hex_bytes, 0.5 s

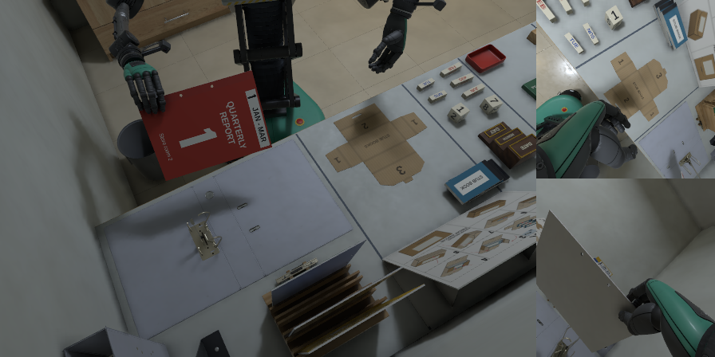R -309 744 603, 26 56 -79, 44 -79 -41, 0, tips 17 46 122, 21 59 125, 3 54 124, -12 52 120, -27 55 110. L 267 817 799, -71 31 -63, -42 -91 3, 30, tips 15 -24 125, 21 -70 126, 4 -69 126, -12 -70 122, -27 -72 109. Base. Camera 1824, -4 88 47, 100 5 0

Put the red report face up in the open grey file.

95084D967560533938FED7F180B8008008008008047D87EA8047F17F3800800800B73A1E9F363EA83595AEB800800800800800800800800800800800800800800800800800800
